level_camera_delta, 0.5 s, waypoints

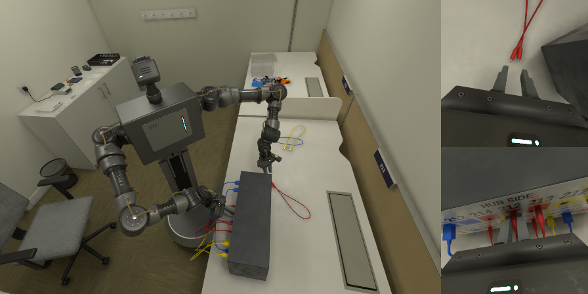R -29 991 496, 68 72 -13, -18 0 -98, 12. L 205 1042 787, 16 97 -19, -77 0 -64, 27. Base. Camera 1127, -6 71 70, 100 9 0

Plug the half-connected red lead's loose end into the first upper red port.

R502492501500501495526 L502502500500500500500 B500500501
